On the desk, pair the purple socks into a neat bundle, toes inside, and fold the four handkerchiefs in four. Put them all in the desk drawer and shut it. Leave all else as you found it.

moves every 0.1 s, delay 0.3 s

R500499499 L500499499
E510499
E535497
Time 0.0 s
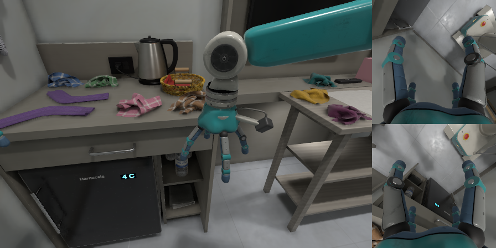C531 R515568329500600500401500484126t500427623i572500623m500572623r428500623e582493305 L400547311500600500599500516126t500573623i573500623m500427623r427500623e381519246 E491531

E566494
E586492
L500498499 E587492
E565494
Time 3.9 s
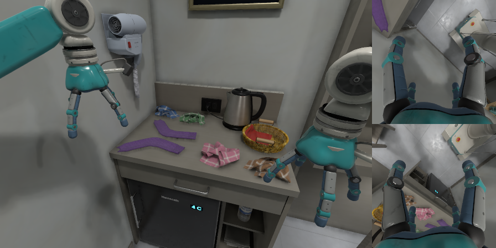C528 R557566308500600500405500531126t500427623i572500623m500572623r428500623e603502252 L447544345500600500595500469126t500573623i573500623m500427623r427500623e401517295 E517529

hold
hold
R502497498501501500500t500507500i493500500m500493500r507500500 L501499498500503500500t500492500i492500500m500508500r508500500
R503495497502503500500t500512500i488500500m500488500r512500500 L502501497500506500500t500488500i488500500m500512500r512500500e495496500
R504494495502505500500t500511500i489500500m500489500r511500500 L503503496500509500500t500489500i489500500m500511500r511500500e491492501
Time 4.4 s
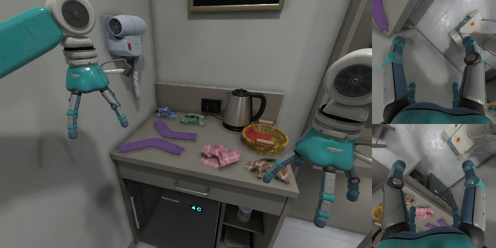C528 R557566308500600500405500531126t500427623i572500623m500572623r428500623e603504251 L447545345500600500595500469126t500573623i573500623m500427623r427500623e401518295 E517529

R506493494503506500500t500509499i490500499m500490499r510500499 L504504495500512500500t500491499i489500499m500511499r511500499e490490502
R507492493503507500500t500506500i490500500m500490500r510500500 L505505494500514500500t500494500i489500500m500511500r511500500e490490503
R507492493503507500500t500505500i489500500m500489500r511500500 L505505494500514500500t500495500i489500500m500511500r511500500e490489503
R507492493503507500500t500505500i488500500m500488500r512500500 L504504494500515500500t500495500i488500500m500512500r512500500e491488503
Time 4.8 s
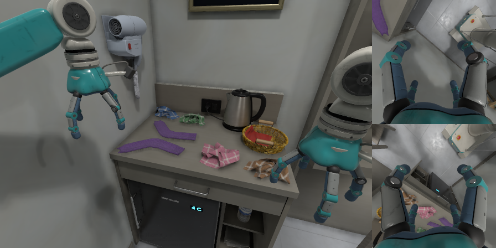C528 R558566307500600501406499534114t500436624i563500624m500563624r437500624e605504250 L447546344500600500593500463114t500563623i563500624m500437624r437500624e399516295 E517529

R496499501499499500500t500506500i489500500m500489500r511500500 L499501499499500499500t500494500i488500500m500512500r512500500
Rt500508500i489500500m500489500r511500500 Lt500492500i488500500m500512500r512500500
Rt500508500i494500500m500494500r506500500 L499501499500500500500t500491500i488500500m500512500r512500500
Rt500509500i495500500m500495500r505500500 Lt500491500i488500500m500512500r512500500
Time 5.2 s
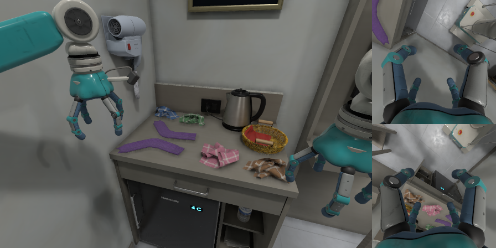C528 R561562305500600507411497545092t500445623i550500623m500550623r450500623e609504246 L449548343500600500586500449091t500555623i550500623m500451623r451500623e396513297 E517529

Rt500508500i495500500m500495500r505500500 L498499500t500492500i493500500m500507500r507500500
Rt500500499i497500500m500497500r503500500 Lt500488500i495500500m500505500r505500500
Rt500508499i485500497m500485497r515500497 Lt500488500i496500500m500504500r504500500
Rt500518496i473500491m500473491r527500491 Lt500499499i497500499m500503499r503500499 E498500
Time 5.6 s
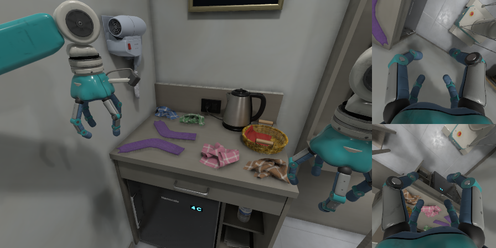C528 R560563305500600504409498542073t500455623i541500623m500541623r459500623e607504248 L450549342500600499586500448067t500545623i536500623m500464623r464500623e396514296 E517529

Rt500526492i465500484m500465484r535500484 Lt500498499i492500498m500508498r508500498 E484501
Rt500524492i475500488m500475488r525500488 Lt500498499 E459503
Rt500514495i489500495m500489495r511500495 Li495500499m500505499r505500499 E426506
Rt500505499i500500502m500499501r500500502 Lt500498500 E395509
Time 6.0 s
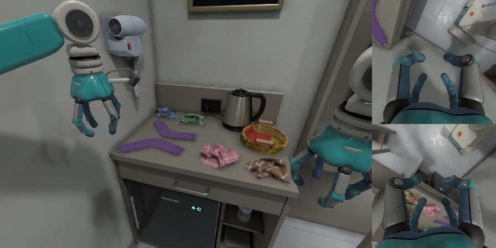C528 R560563305500600504409498542058t500461623i532500622m500532622r468500622e607504248 L449549342500600499586500448050t500533623i531500623m500469623r469500623e396514296 E517529

Rt500499501 Lt500499500 E370511
Lt500499500 E356512
Rt500499501i499500499m500498499r501500499 E352512
Ri498500499r502500499 E359511
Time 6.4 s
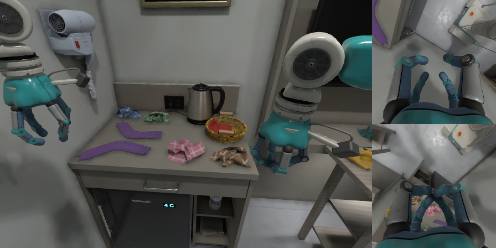C529 R545566321499600504402498520008t500487615i507500613m500508613r493500613e604506275 L429551332500600499595500469042t500532622i524500622m500476622r476500622e387516275 E502530

R499499499 E377510
E405507
E439505
hold
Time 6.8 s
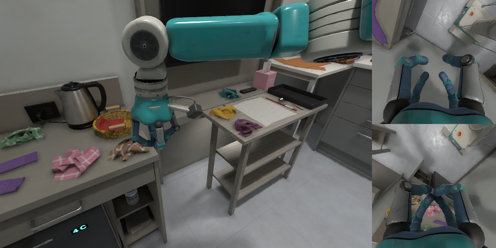C533 R482564327496600503408498460010t500485616i508500614m500508614r492500614e556504324 L380549269500600499596500529041t500531622i524500622m500476622r476500622e379515199 E466533

hold
hold
hold
hold
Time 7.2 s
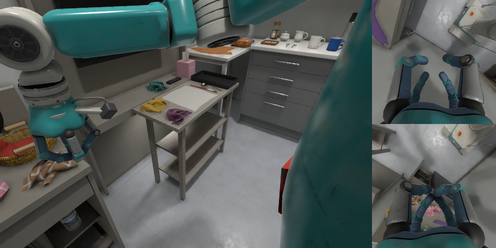C535 R444564313496600501431498427010t500486616i507500614m500508614r493500614e513505339 L373550220501600499576500565041t500531622i524500622m500476622r476500622e400515155 E446534

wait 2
Rt500484507i524500509m500522509r476500509 Lt500498501i505500502m500495502r495500502
Rt500478507i530500509m500528509r470500509
hold
B501500498
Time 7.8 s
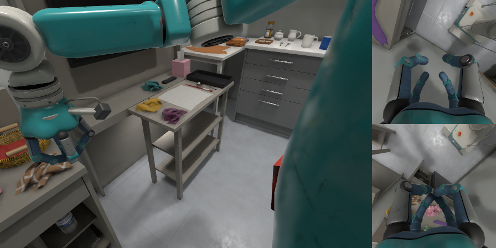C534 R443566311496600501434498425011t500485617i508500614m500509614r492500614e511506340 L376551215501600499574500567041t500531622i524500622m500476622r476500622e404516151 E446534

Li501500500m500499500r499500500 B504500489
B508500475
L499500501 B512499462
R501500502 L500499503 B516498451
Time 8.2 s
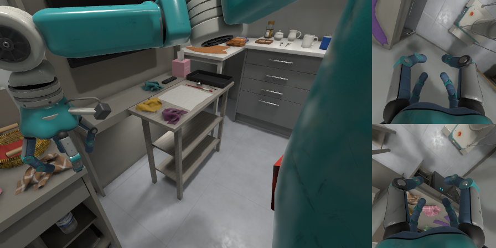C534 R443566311495600501434498425058t500464623i536500623m500535623r464500623e511506340 L375551216501600499574500567044t500529623i528500623m500472623r472500623e404516151 E446534

L500499503500501500500 B519496443
L500499501 B523494439
B525492441
R500499501 B526490446
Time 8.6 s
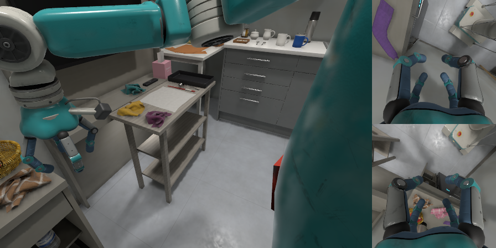C533 R445564315496600501431498428059t500464623i537500623m500536623r463500623e512504341 L374549222501600500577500564044t500529623i529500623m500471623r471500623e403515154 E446534

B525488449
B525486452
B524483458
B522482464
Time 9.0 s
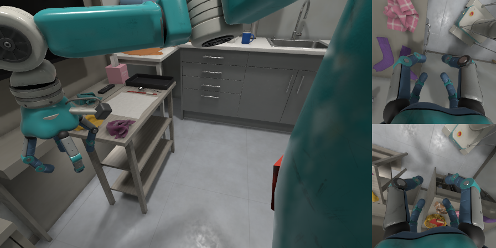C535 R446563315496600501431498427059t500464623i537500623m500536623r463500623e514504341 L375549222501600500577500564044t500529623i529500623m500471623r471500623e404514153 E446534

B520480472
B517478483
B513477496
L501498498 B508476509
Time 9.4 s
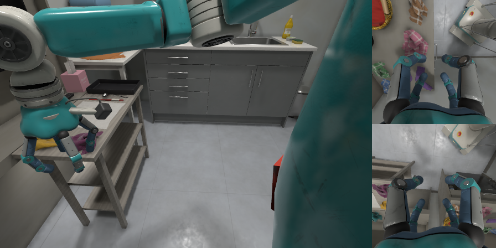C535 R444561313496600501433498426059t500464623i537500623m500536623r463500623e512501340 L375546219501600500576500565044t500529623i529500623m500471623r471500623e404512152 E446534

R501497498 B506475518
B509476521
R500499499 L501499500500499500500 B516476533
L499500502 B524477552
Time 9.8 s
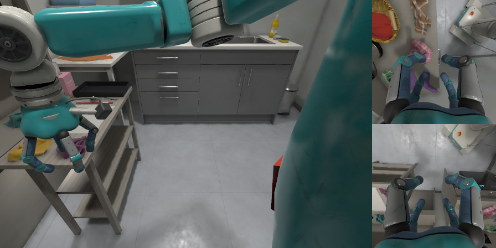C535 R447562310496600501433498426059t500464623i537500623m500536623r463500623e517502337 L378547215501600499575500566044t500529623i529500623m500471623r471500623e406512151 E446534

R497501500500499500500 L498501500 B530479571
R498499499 B536481583
R500498499 L500499498 B541484590
L499499500 B545487596
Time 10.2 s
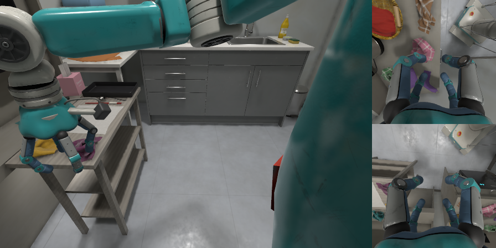C534 R442563311495600501433498426059t500464623i537500623m500536623r463500623e510503339 L373548217500600500575500567044t500529623i529500623m500471623r471500623e401514152 E446534

R498500500 B548490604
L500499498 B550493607
R500499499 B551497604
B551500600
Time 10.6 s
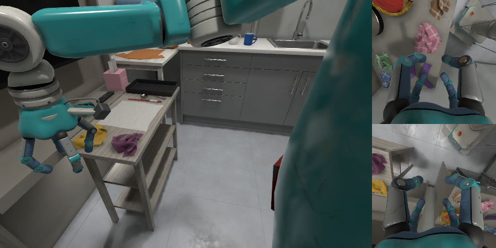C534 R436562310495600501437498422059t500464623i537500623m500536623r463500623e509503339 L372548211501600500571500570044t500529623i529500623m500471623r471500623e403513150 E446534

B549503591
L499500500 B545506579
L500499500 B540508562
B534511539
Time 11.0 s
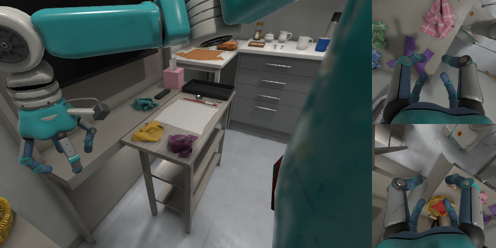C534 R436563310495600501436498423059t500464623i537500623m500536623r463500623e511503339 L372548213501600500572500569044t500529623i529500623m500471623r471500623e401513152 E446534

L501498501 B527513518
R502498501 B519514504
R504498500 L502498500 B510515492
hold
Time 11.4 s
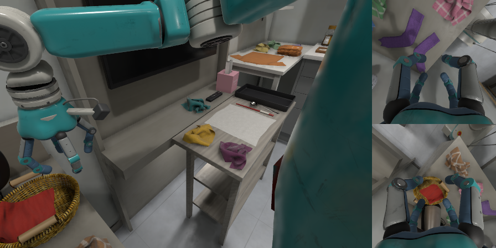C535 R442566314496600501436498423059t500464623i537500623m500536623r463500623e513506343 L376551217501600500573500569044t500529623i529500623m500471623r471500623e407516154 E446534

hold
hold
R499498500500501500500
hold
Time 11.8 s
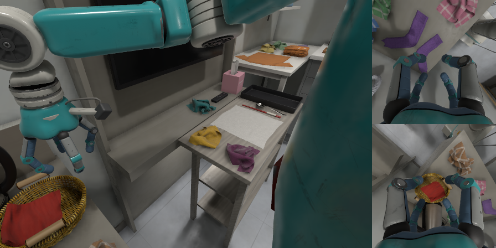C534 R443563312496600501434498425059t500464623i537500623m500536623r463500623e512503340 L375548217501600500575500566044t500529623i529500623m500471623r471500623e403513153 E446534

hold
R501499499
hold
hold
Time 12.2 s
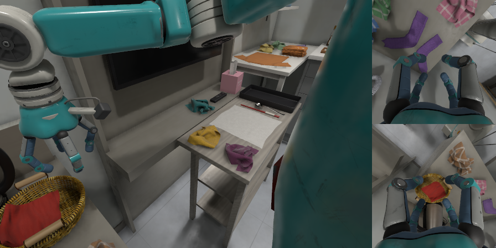C534 R442562312495600501433498426059t500464623i537500623m500536623r463500623e512503340 L374548217501600499574500567044t500529623i529500623m500471623r471500623e403513153 E446534

hold
B500500500 E505501
E522505
E550511
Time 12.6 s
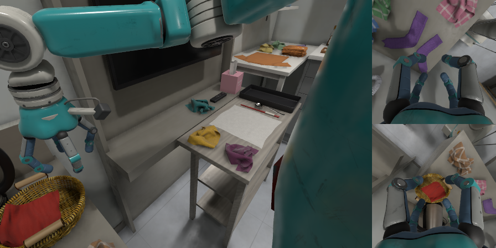C534 R442563312495600501433498426059t500464623i537500623m500536623r463500623e512503340 L374548217501600500574500567044t500529623i529500623m500471623r471500623e403513153 E446534

E581519
E610526
E633531
E649535
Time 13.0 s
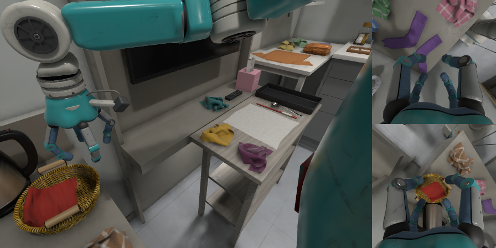C536 R446561317496600502427498431059t500464623i537500623m500536623r463500623e518501339 L371546227501600500580500560044t500529623i529500623m500471623r471500623e393512161 E453536

E656536
E655536
E644533
E625529
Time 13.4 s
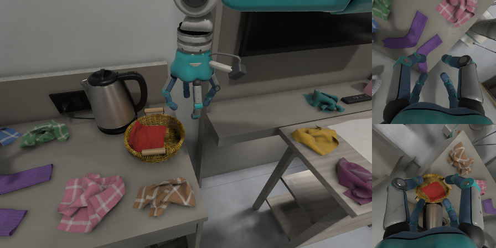C542 R498557331497600504402498479059t500464623i537500623m500536623r463500623e571498313 L388543293500600499599500511044t500529623i529500623m500471623r471500623e373508225 E486544

E598523
E566516
hold
hold
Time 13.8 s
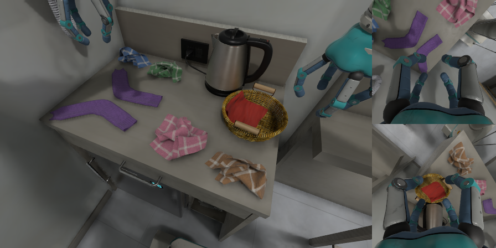C551 R561557311500600505409498541059t500464623i537500623m500536623r463500623e609498253 L450543347500600499586500449044t500529623i529500623m500471623r471500623e398508301 E522552

hold
hold
hold
hold
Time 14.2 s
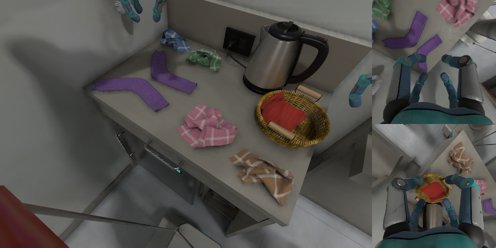C555 R580560296501600505421498561059t500464623i537500623m500536623r463500623e613500229 L480545357500600499572500431044t500529623i529500623m500471623r471500623e419510324 E531554

hold
Lt500502500i503500501m500498500r497500501
Lt500511503i516500503m500489503r485500503
Lt500525504i541500500m500473504r459500500
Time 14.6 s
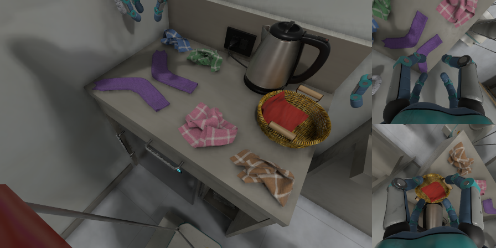C555 R581560295501600505421498562059t500464623i537500623m500536623r463500623e613500228 L481545357500600499572500430044t500529623i529500623m500471623r471500623e419510324 E531554

Lt500536501i552500492m500463501r449500493
Lt500532497i546500487m500467497r449500483
Lt500521496
Lt500510497
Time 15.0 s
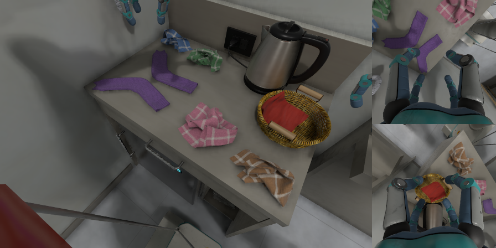C555 R581560295501600505421498562059t500464623i537500623m500536623r463500623e613500228 L481545357500600499572500430078t500546627i553500627m500455627r447500627e419510324 E531554

Li509500493m500496498r492500494
Lt500500499i507500494
R500498498500501500500 L499499499500501500500t500492500i506500495m500506500
R500498497501502500500 L499500499500504500500t500487500m500512500e497496502
